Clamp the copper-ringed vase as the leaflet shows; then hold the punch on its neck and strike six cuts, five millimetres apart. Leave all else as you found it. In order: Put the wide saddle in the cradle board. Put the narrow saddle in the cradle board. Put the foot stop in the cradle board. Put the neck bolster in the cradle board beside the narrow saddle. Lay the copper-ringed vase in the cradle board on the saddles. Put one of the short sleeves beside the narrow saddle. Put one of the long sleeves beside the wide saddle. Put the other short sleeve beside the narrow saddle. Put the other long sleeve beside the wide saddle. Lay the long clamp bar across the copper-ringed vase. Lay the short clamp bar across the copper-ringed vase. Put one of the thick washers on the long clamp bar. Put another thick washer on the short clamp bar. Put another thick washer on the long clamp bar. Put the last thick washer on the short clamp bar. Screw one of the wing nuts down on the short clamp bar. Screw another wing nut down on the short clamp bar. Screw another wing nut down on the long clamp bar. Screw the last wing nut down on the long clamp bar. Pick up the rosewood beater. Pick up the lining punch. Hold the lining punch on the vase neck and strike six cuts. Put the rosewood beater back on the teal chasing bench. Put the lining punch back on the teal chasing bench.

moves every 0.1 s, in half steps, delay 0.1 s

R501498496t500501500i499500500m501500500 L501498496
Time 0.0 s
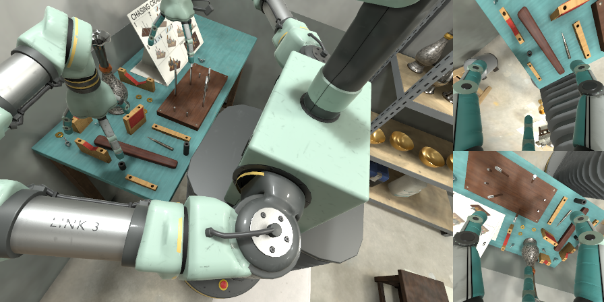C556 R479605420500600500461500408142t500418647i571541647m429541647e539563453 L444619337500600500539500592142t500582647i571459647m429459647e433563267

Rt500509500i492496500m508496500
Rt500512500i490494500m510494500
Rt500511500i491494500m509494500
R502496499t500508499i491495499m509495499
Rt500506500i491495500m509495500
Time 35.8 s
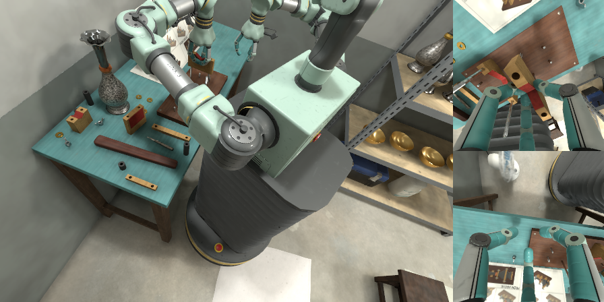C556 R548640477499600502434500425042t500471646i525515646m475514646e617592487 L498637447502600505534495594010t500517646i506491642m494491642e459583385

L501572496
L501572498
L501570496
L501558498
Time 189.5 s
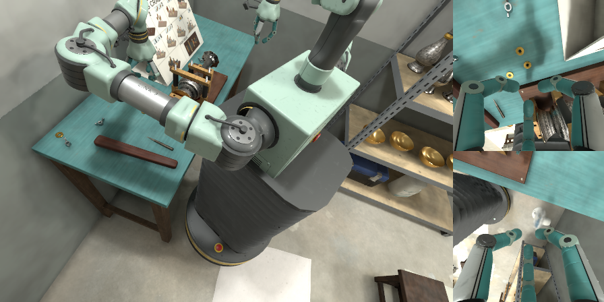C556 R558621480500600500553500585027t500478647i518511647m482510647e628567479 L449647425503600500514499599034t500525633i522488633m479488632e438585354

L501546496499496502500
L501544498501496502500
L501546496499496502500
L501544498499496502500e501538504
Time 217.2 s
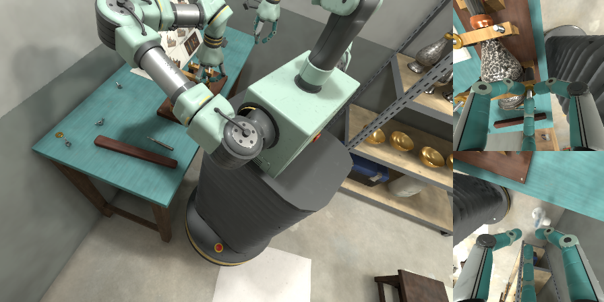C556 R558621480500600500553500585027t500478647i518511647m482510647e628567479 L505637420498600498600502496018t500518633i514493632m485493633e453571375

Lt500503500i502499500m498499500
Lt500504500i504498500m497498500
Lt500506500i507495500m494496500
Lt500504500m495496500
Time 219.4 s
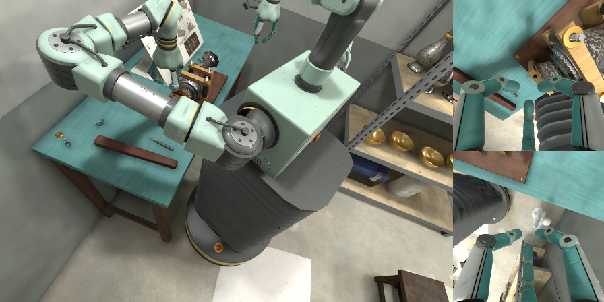C556 R558621480500600500553500585027t500478647i518511647m482510647e628567479 L471637406502600498546501589033t500525633i521488633m478488633e436577347

L395532453500402500500
L397532453500402500500
L397532453500402500500
L396530455500402500500
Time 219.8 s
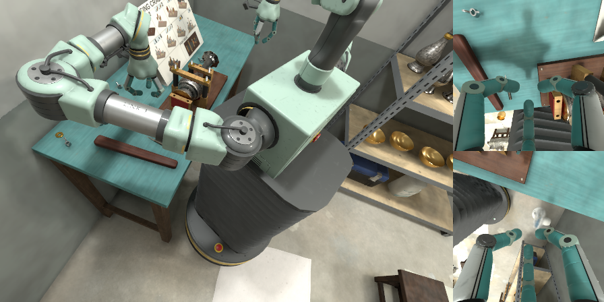C556 R558621480500600500553500585027t500478647i518511647m482510647e628567479 L453643398503600500490500600033t500525633i521488633m478488633e432584332

L396530455502402501500
L396530455502402501500
L397532453502402501500
L397532453502400501500
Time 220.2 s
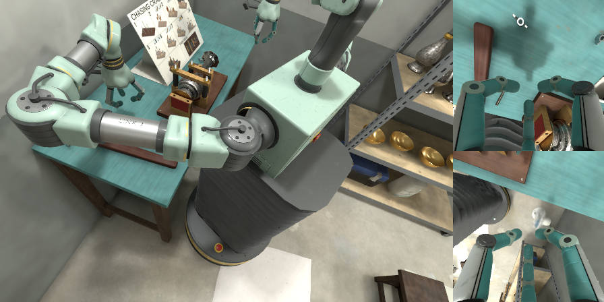C556 R558621480500600500553500585027t500478647i518511647m482510647e628567479 L435649391503600503438500578033t500525633i521488633m478488633e431590320

L397532453501400502500
L396530455501402502500
L398532456499402502500
L398530456501402502500
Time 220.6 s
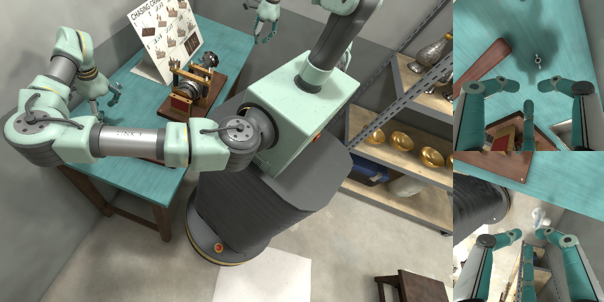C556 R558621479500600500553500585027t500478647i518511647m482510647e628567479 L417655384501600504405500531033t500525633i521488633m478488633e431595312

L398530456501402502500
L398530456501402502500
L398532456501402502500
L402530457501406502500
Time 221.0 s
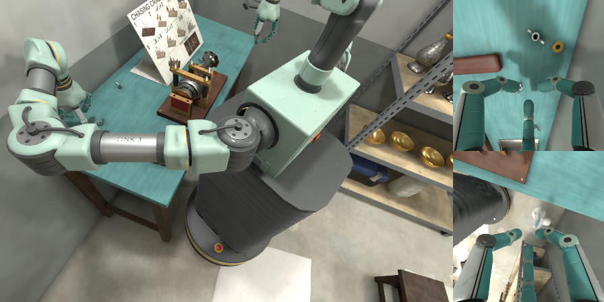C556 R558621479500600500553500585027t500478647i518511647m482510647e628567479 L400660376498600504404499474033t500525633i521488633m478488633e431599310

L408528458499412502500
L424522467499426502500
L443516474499442502500
L467508485499466502500
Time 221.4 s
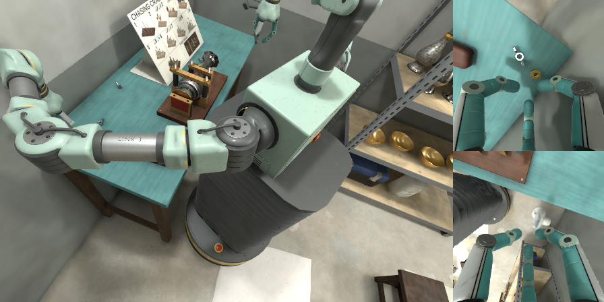C556 R558621479500600500553500585027t500478647i518511647m482510647e628567479 L384665370496600503428499431033t500525633i521488633m478488633e431603313

L486502492499484502500
hold
hold
Lm497503500
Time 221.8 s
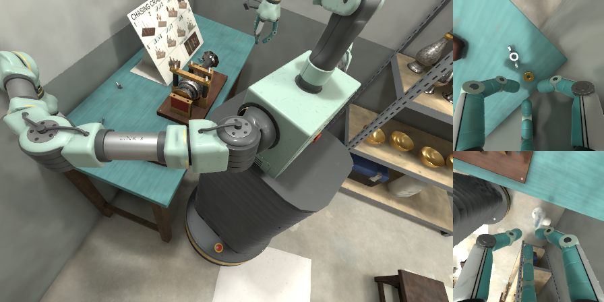C556 R558621480500600500553500585027t500478647i518511647m482510647e628567479 L382666369494600502435498424033t500525633i521488633m481485633e431604314

L497504497m496503500
L495520496m495503500
L493540496501496498500
L493556496m494504500
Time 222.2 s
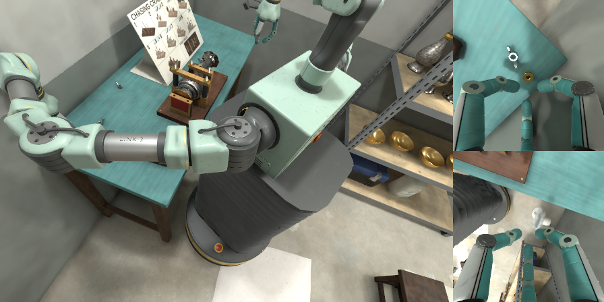C556 R558621479500600500553500585027t500478647i518511647m482510647e628567479 L382667369493600503435498424033t500525633i521488633m481485632e431604314

L492560498499496498500
L492554498m494505500
L494542498m493505501
L494526498m493506501
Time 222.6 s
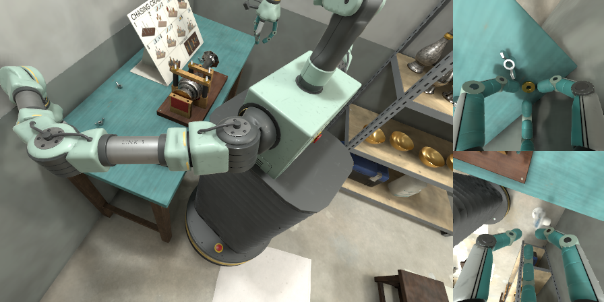C556 R558621479500600500553500585027t500478647i518511647m482510647e628567479 L382676369493600504435498424033t500525633i521488633m481486632e432609314

Lt500496500i496502500m499506501
Lt500495500m502504500
Lt500495500i496502500m503504500
Lt500496500i496502500m503504500
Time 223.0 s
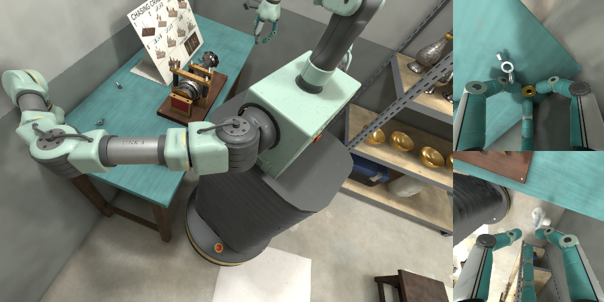C556 R558621480500600500553500585027t500478647i518511647m482510647e628567479 L382678369493600504435498424026t500521633i518490632m483488632e432611314

Lt500497500i496502500m503505500
Lt500497500i496502500m502505500
Lt500501500i500501500m499503500
Lt500499498i497502498m501504498
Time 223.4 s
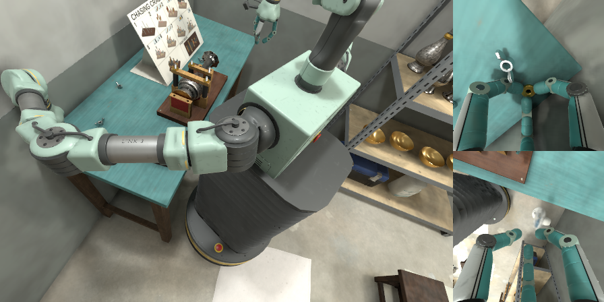C556 R558621480500600500553500585027t500478647i518511647m482510647e628567479 L381678369493600503435498424019t500518633i515491633m487489633e432610315

Lt500497498i496502497m503505497
Lt500497498m502505497
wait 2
L497496497
L497492497
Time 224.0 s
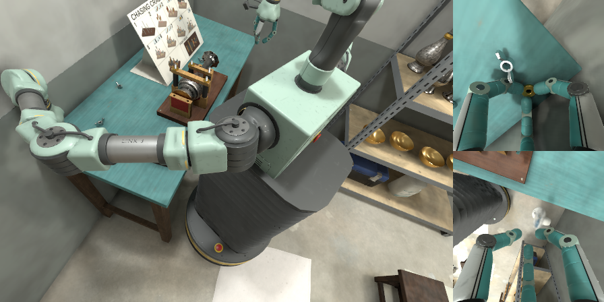C556 R558621480500600500553500585027t500478647i518511647m482510647e628567479 L381678369494600502436498423019t500518632i515491632m488489632e432610315

L497486497
L497478497
L499458498
L500436500500500500500
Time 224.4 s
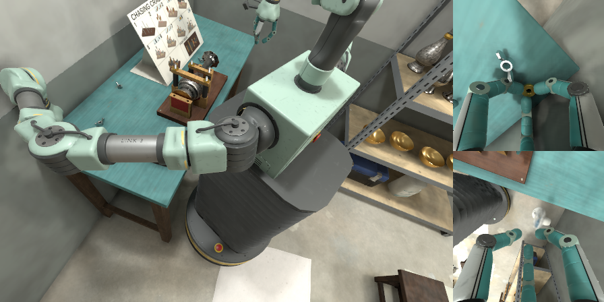C556 R558621480500600500553500585027t500478647i518511647m482510647e628567479 L381677369494600502436498423019t500518632i515492632m488489632e432610315

L505410504500510500500
L518394511501522498500
L550402530501532498500
L584424548501538498500t500498499i498502499m502503498
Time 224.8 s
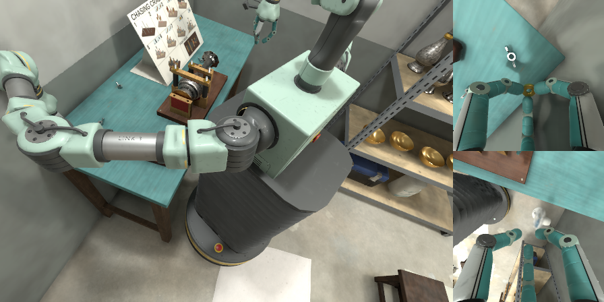C556 R558621479500600500553500585027t500478647i518511647m482510647e628567479 L382663370494600502431498428019t500518632i515491632m487491632e431603314

L608446561500540500500i498501499
L615456565500540500500
L616458567501540498500i497502498m503502498
L618460568501540498500m504502498
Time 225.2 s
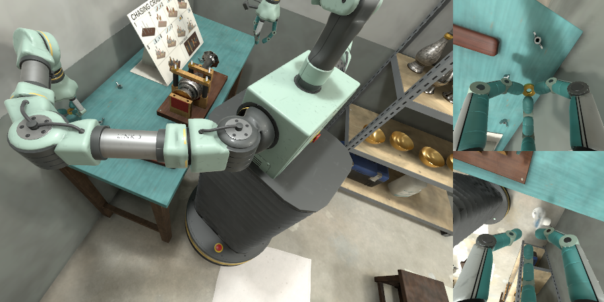C556 R558621479500600500553500585027t500478647i518511647m482510647e628567479 L399654380494600504416497446019t500518632i515491632m487492632e431598312

L617460565501540498500i498502498m503501498
L616460567501540498500i498502499m502501499
L617460565501540498500
L616458567502540499500m502501499
